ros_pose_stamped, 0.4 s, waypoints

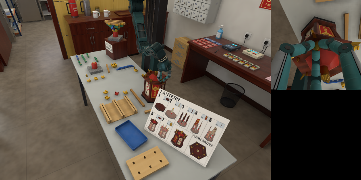R 132 515 218, 0 -1 -100, 71 -71 1, 11, tips 0 -11 151, 13 8 152, -13 7 152. Base. Camera 779 1276 896, -38 -68 -62, -88 47 2
pose: {position: {x: 0.1319, y: 0.5148, z: 0.2178}, orientation: {x: 0.924, y: 0.383, z: -0.001, w: 0.005}}
gripper: {position: 0.0108}
thumb: {thumb_x: 0.0000, thumb_y: -0.0114, thumb_z: 0.1512}
index: {index_x: 0.0131, index_y: 0.0076, index_z: 0.1516}
middle: {middle_x: -0.0126, middle_y: 0.0073, middle_z: 0.1518}
base: {forward: 0.0000, left: 0.0000, turn_left: 0.000}

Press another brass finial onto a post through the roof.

pose: {position: {x: 0.1316, y: 0.5138, z: 0.2077}, orientation: {x: 0.924, y: 0.383, z: 0.000, w: 0.005}}
gripper: {position: 0.0156}
thumb: {thumb_x: 0.0000, thumb_y: 0.0104, thumb_z: 0.1380}
index: {index_x: -0.0169, index_y: -0.0094, index_z: 0.1287}
middle: {middle_x: 0.0184, middle_y: -0.0077, middle_z: 0.1278}
